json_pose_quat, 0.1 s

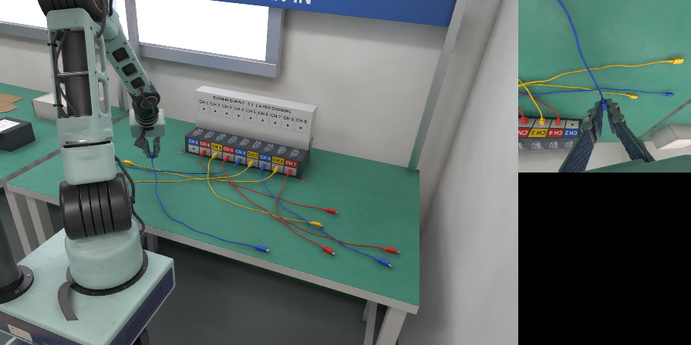R 524 228 90, 42 27 -86, -54 84 0, 11. Base. Camera -407 -434 674, 82 26 -50, 34 -94 6
{"arm": {"position": [0.524, 0.228, 0.090], "rotation": [0.251, -0.270, 0.927, 0.073], "gripper": 0.011}, "base": [0.000, 0.000, 0.000]}

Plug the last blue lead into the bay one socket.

{"arm": {"position": [0.561, 0.215, 0.083], "rotation": [0.256, -0.196, 0.945, 0.053], "gripper": 0.000}}
